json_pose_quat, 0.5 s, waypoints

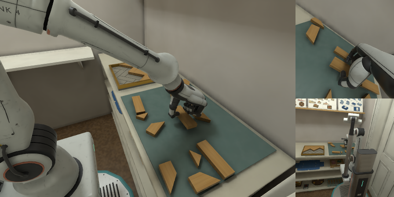R 593 33 891, 0 1 -100, 100 -5 0, 21, tips 24 37 155, 24 96 157, 9 62 95, -14 59 85, -30 58 77. Base. Camera 272 -312 1326, 31 73 -61, 92 -39 0
{"arm": {"position": [0.593, 0.033, 0.891], "rotation": [0.001, -0.724, -0.689, -0.003], "gripper": 0.021, "thumb": [0.024, 0.037, 0.155], "index": [0.024, 0.096, 0.157], "middle": [0.009, 0.062, 0.095], "ring": [-0.014, 0.059, 0.085], "little": [-0.030, 0.058, 0.077]}, "base": [0.000, 0.000, 0.000]}

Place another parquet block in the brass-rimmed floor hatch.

{"arm": {"position": [0.594, 0.034, 0.893], "rotation": [0.002, -0.724, -0.689, -0.002], "gripper": 0.006, "thumb": [0.025, 0.049, 0.151], "index": [0.026, 0.084, 0.152], "middle": [0.009, 0.063, 0.093], "ring": [-0.015, 0.060, 0.082], "little": [-0.030, 0.058, 0.074]}}
